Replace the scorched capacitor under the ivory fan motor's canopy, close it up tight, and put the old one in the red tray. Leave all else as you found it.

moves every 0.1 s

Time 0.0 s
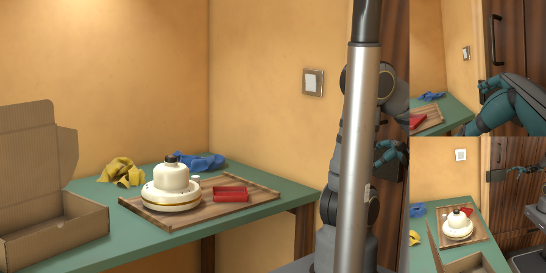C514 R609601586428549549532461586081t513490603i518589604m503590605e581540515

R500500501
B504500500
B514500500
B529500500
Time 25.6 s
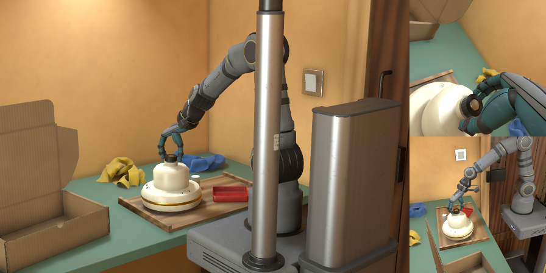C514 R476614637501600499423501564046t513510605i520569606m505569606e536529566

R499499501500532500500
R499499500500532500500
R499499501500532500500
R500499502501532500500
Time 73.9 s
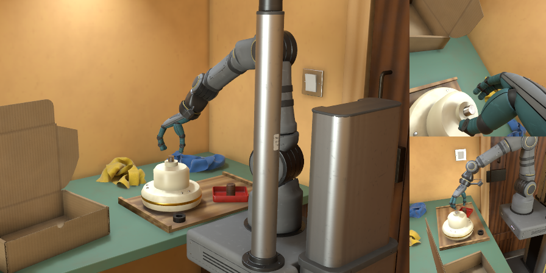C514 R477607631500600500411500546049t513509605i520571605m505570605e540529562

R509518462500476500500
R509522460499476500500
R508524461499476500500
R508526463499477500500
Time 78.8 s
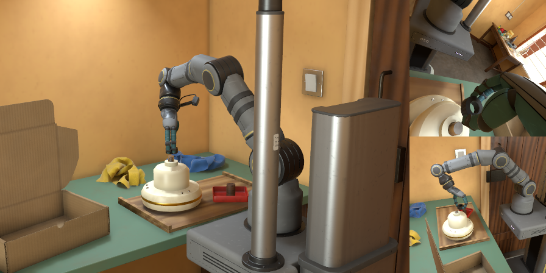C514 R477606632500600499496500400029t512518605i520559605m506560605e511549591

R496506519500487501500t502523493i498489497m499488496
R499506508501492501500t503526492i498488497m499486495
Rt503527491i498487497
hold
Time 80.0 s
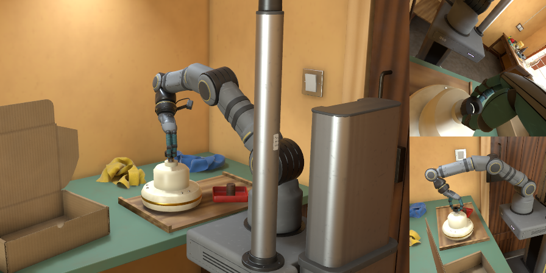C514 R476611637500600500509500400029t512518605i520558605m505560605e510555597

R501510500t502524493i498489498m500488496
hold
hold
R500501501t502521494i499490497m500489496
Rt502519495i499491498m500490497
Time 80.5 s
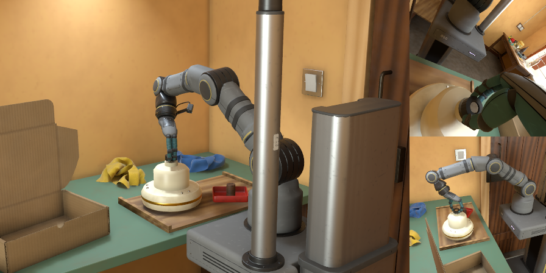C514 R476614637500600500509500400028t513518605i520558605m506560605e510555597

Rt502518495i499492498m499491497
R500501501500502500500t501517496
R500501501500511500500i499493498
R500501501500522500500i499492498m500491497
R500501501500536500500t502518495
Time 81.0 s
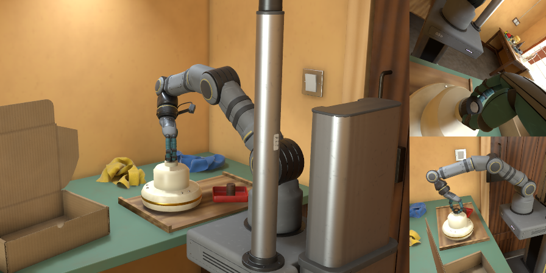C514 R476614637500600500498500400028t512518605i520558605m505560605e511554597

R500501501500545500500t502520495i498491498m500490497
R500501501500551500500m500489497
R500500501500552500500t502521494i498490497
R500500501500553500500m500488496
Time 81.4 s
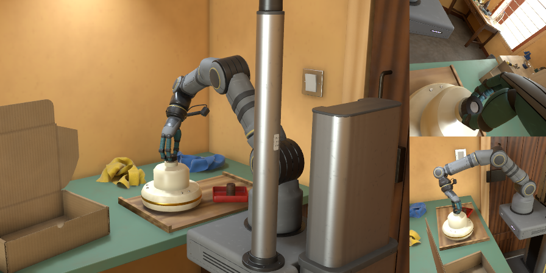C514 R476614637500600500445500416028t513518605i520559605m506560605e517546592

R500501501500552500500
R500501501500552500500t502522494i499489497m499488496
R501501502500552500500t503524493
R501500502500552500500i498489497m499487496
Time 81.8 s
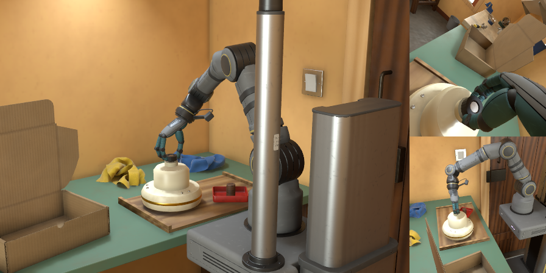C514 R476614637500600500410500457028t513518605i520558605m505560605e524537582

R501501502500552500500
R501501501500552500500t502523493m500488496
R501501501500552500500
R501501501500549500500
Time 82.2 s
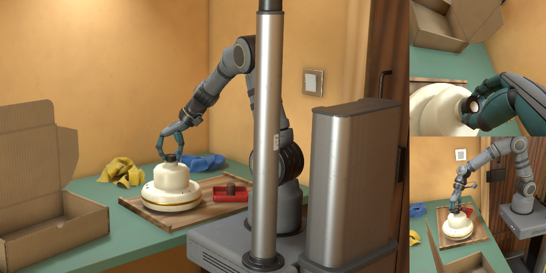C514 R476614637500600500402500519028t514519605i520559605m505560605e531531571

R502501501500546500500
R502501501500541500500
R502501501500537500500
R501501501500533500500
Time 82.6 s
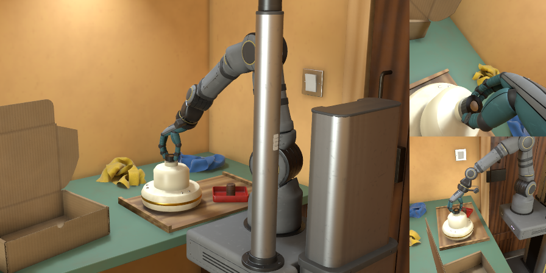C514 R476614637500600499430500571028t514519604i520560605m506560605e535529564

R501501501500532499500t500523493i499486497m499486495
R501501501500534499500
R501501501500536499500
R502501502501540499500t501522494i498488497m500487496
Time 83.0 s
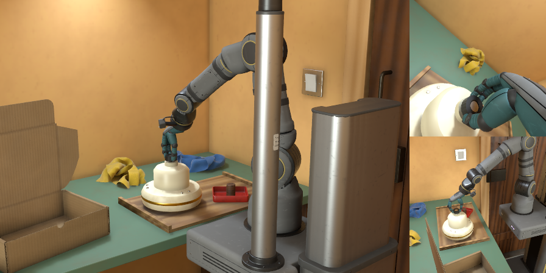C514 R476614637499600499463501593028t512519604i521559605m505560605e534529563

R502501502501545498500t502520494i498489497m500489496e473505498
R502501502501550498500t501518496i498490498m499490497
R502501501500552498500t501517496i498491498
R502501501500552499500t501516496i498492498
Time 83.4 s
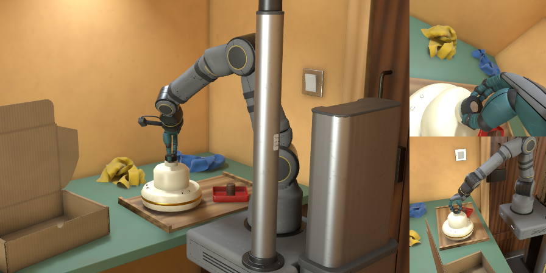C514 R476614637499600500519500598028t513518605i521558605m505560605e524531563

R502501501500552499500t501516496m500491497
R502501501500553499500i498493498
R502501500500553499500t501517496i498492498
R502501500499553499500t501520495i499491498m500490497
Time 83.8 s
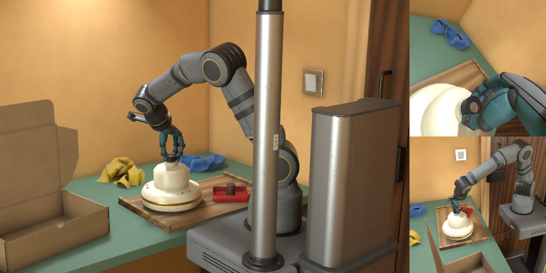C514 R476614638499600501573501568029t513518605i520558605m506559605e510538565

R502501500499552499500t501523494i499490498m499489497
R501501500499552499500t501523493i499490497
R501501500499552499500t502522494
R501501499499550499500t502521495i498491498m500490497
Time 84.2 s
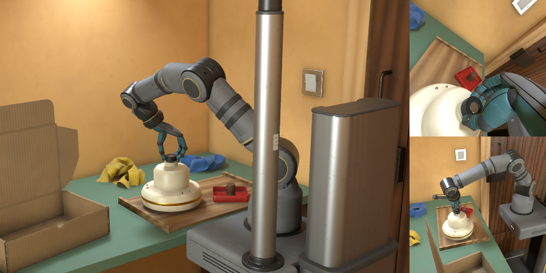C514 R476614638499600501598501520028t512518605i521557605m505559605e499548572

R501501499498546499500
R501501499498536500500t501510498i499496499m500495499
R501501500499522500500t499500500i501500500m499500500
R500501500499510500500t500499500i501501500m499501500
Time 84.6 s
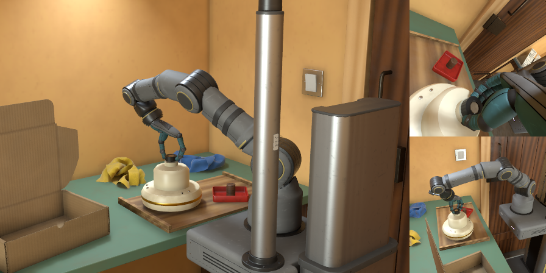C514 R476614637500600501594501467030t512516605i520558605m505560605e496556580

Rt500499500i500501500m500502500
R500501500499496500500t501499500i500502500m500502500
R500500500499488500500t500498500i500503500m500502500
R500499500500475500500t500493500i500509500m500507500
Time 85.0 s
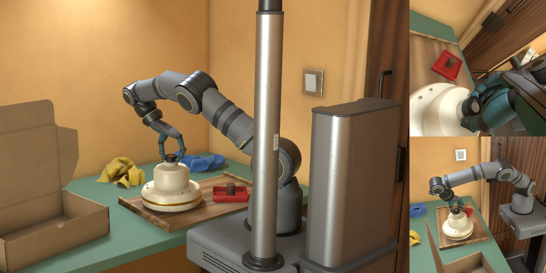C514 R476614637500600500595500469034t512515605i521561605m505562605e496556580

R500499500500461500500t500494500i499508500
R501499500500448500500t501497500
R501499500500438500500
R501499500500433500500
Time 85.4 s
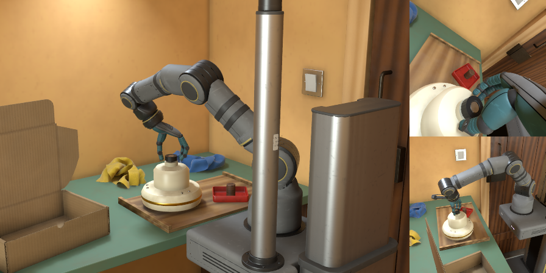C514 R476614638499600500597501523046t513510605i520568605m505568606e500547571

R500499500501431500500
R500499500501431500500
R500499500501431500500
R500499500500430500500
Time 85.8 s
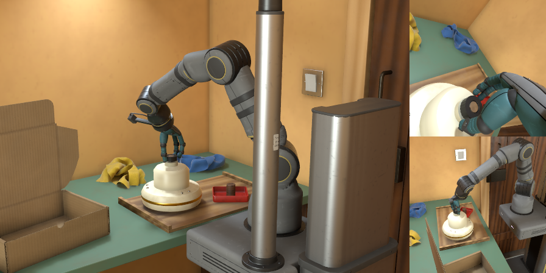C514 R476614637500600500548500588046t513510605i520568605m505569606e516534563

R500500500500430500500
R501500500500437500500
R501499500500450501500
R501498501500461501500
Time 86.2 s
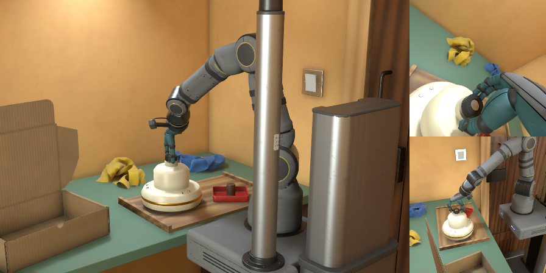C514 R476614637501600499474501596046t513510605i520568605m505569606e532529563

R500499501500467501500
R500499502500468500500
R501500502500469500500
R501499502500468500500
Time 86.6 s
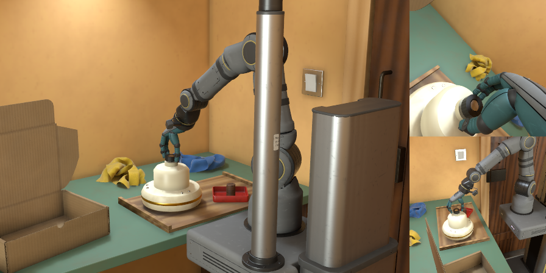C514 R476614637501600499439501579046t513510605i520568605m505569606e535529564

R500500501500468501500
R499499500500467501500
R499499501500458501500
R499499501500446500500
